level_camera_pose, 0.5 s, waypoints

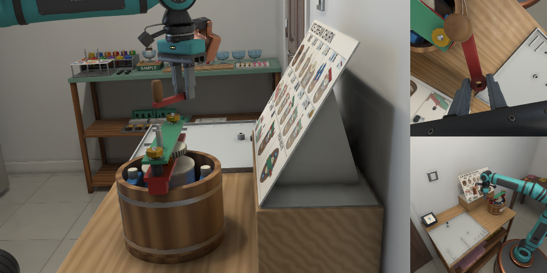R -63 227 1001, 0 100 1, -73 -1 69, 26. Camera 1284, -2 32 95, 100 7 0
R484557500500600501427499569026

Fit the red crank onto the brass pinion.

R477546448500600500402500518000
